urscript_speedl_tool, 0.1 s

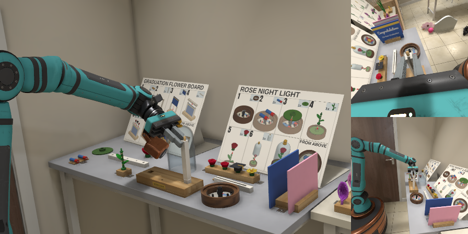R -17 430 1363, 61 51 -61, -71 0 -70, 17. Camera 595, -2 25 97, 100 9 0

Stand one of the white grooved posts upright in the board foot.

speedl(in_tool([-0.034, 0.000, 0.021, 0.00, 0.00, 0.00]), a=5)
rq_move(255)
